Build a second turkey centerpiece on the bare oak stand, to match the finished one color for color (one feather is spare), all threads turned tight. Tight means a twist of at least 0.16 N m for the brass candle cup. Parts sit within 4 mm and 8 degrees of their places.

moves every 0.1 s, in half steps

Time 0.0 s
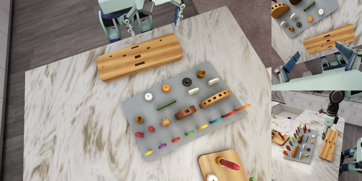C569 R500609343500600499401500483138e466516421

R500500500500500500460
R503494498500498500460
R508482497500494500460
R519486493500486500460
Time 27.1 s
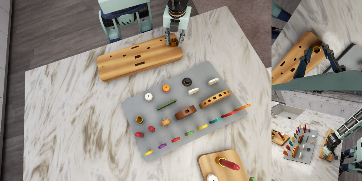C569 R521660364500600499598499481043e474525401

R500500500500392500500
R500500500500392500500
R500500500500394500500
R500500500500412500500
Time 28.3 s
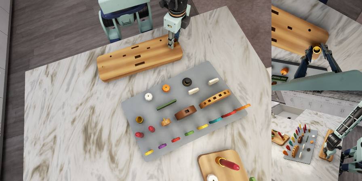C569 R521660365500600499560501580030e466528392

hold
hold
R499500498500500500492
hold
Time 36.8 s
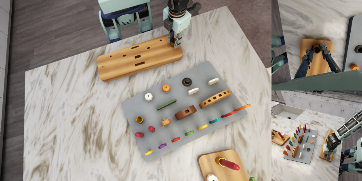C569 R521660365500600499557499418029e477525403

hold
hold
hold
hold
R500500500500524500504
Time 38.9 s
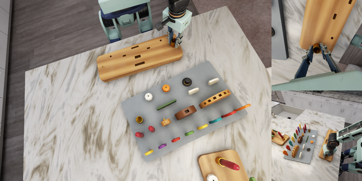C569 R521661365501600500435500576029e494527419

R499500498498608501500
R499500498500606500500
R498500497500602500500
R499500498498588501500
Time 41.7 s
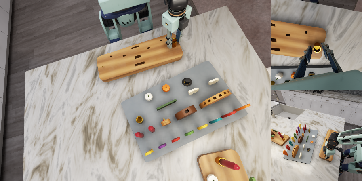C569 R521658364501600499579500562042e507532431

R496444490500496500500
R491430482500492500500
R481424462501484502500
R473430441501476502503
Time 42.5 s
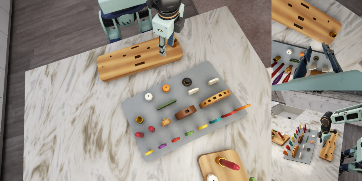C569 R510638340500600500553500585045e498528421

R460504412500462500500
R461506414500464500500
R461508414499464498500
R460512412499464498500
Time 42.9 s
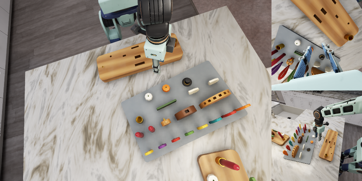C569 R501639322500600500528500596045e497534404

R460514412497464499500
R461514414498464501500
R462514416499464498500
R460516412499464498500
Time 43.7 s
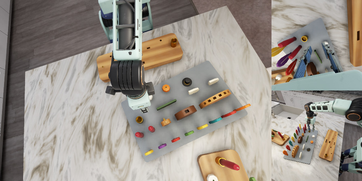C569 R484647284500600500474499597045e485556372

R464532423499468498500
R471536438497474499500
R483532461497484499500
R492526479498492501500
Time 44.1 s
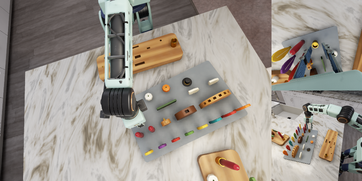C569 R478654273500600501459499591045e476572360

R499514491
hold
R500498500499500498500
hold
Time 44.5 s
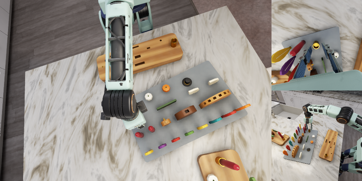C569 R478655272500600500458500591045e476574359

hold
R501508497
R501518494
R500530496
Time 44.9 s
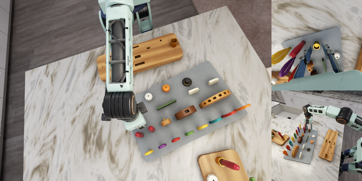C569 R478657271500600500458500591045e475575358

R499536498
R500530500
R500520500498500501500
R500512500
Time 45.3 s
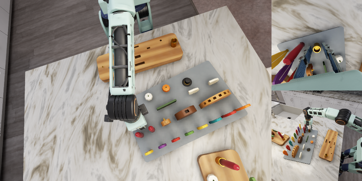C569 R478663271500600500458500591045e476577358

hold
hold
R500500500500500500479
hold
hold
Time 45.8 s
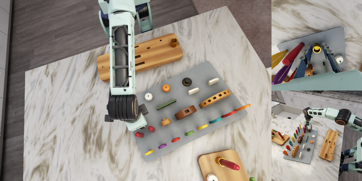C569 R478663271499600500458500591036e476577358

hold
hold
hold
R500500500500500500492
hold
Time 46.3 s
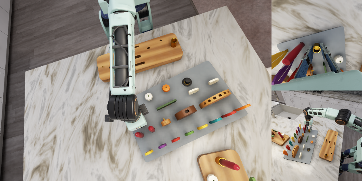C569 R478663271499600500458500591029e476577358

hold
hold
hold
R498484504500498500500
R492470510500494500500
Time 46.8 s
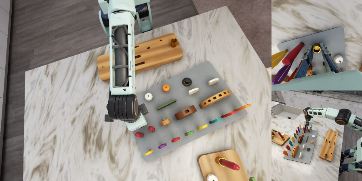C569 R478663272499600500458500591029e476576358

R483464525500482500500e511450521
R473468540500472500500e512434530
R467472549500468500500e505428535
R463476554502464499500e498432534
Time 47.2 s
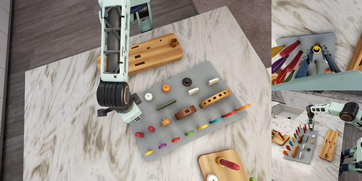C569 R473656279500600499442501582029e478563364

R462482556503462501500e493436535
R461486555501462502500
R463488554501462502500
R463488554503462501500
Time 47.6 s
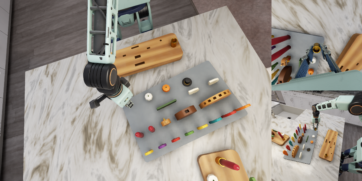C569 R464653291500600499422501562029e475549372

R461488555503462501500
R461490555500464500500
R463490554500464500500
R463490554503462501500
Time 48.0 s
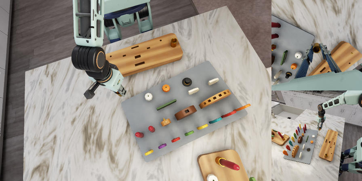C569 R456651303500600499407500537029e470539379

R463492551503464501500
R463494554502464499500
R461492555500464500500
R463492554500462500500
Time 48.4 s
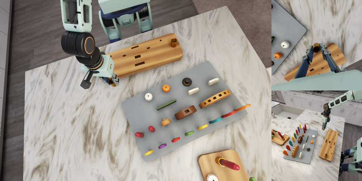C569 R448650314500600499401500511029e464531386

R463494554501462502500
R463496554503462501500
R463498554502462499500
R463500554500464500500
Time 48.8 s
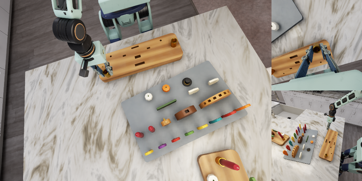C569 R440649326500600499402500482029e458526394

R461500555500464500500
R463504554502462499500
R466508547503466501500
R472512538501472502500
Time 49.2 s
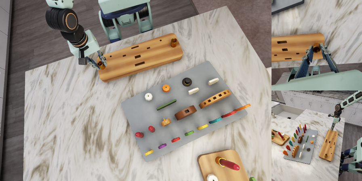C569 R432650337500600499410500456029e452522400

R480518529500480500500
R487520517500482500500
R495512508500450500500
R498502501500412500500
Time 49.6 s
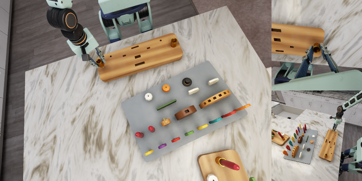C569 R429654341500600499423500436029e449522400

R498498501500394500500e486500504
R500500500500394500500
R502500499500390500500
R500498500500392500500
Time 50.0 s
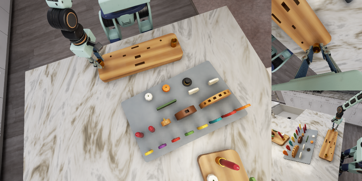C569 R429654341500600500494500400029e446522401

R500498500499392498500
R500498500499392498500
R500500500499390498500
R500500500498400501500
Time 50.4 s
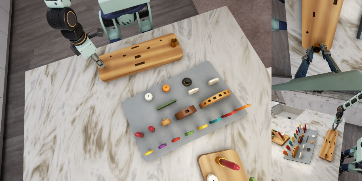C569 R429654341500600500568500427029e440521402

R500500500498436501500
R500498500500478500500
hold
hold
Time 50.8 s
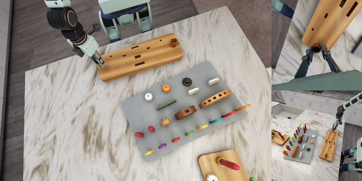C569 R429654341500600500586500449029e439521403

hold
R500504500
R500508500
R499510498
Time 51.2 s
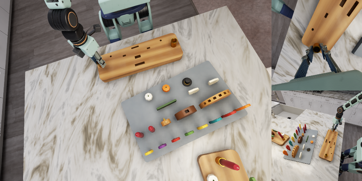C569 R429655341500600500586500449029e439522402

R499510498
R499510498
R500510500
R500510500
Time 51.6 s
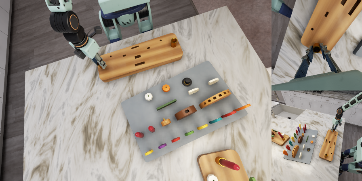C569 R429657341500600500586500449029e438523400

R500510500
R500510500
R500508500
R500504500
hold
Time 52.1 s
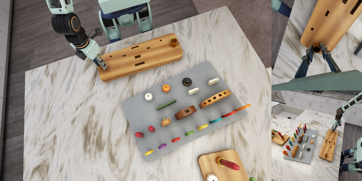C569 R429659341500600500586500449029e438524399

hold
R501504502499524498500
R501504502500554500500
R500504500502582499500
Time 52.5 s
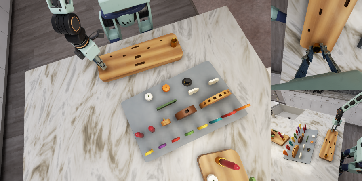C569 R429659341500600499570499428029e439523399

R500504500502600499500
R500504500500610500500e531502490
R500504500501612502500
R500504500501610502500
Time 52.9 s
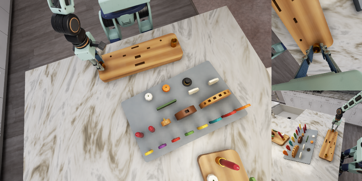C569 R429659341500600499497499400029e445524397

R500504500500612500500
R500504500502614499500
R500504500502614499500
R500504500502614499500
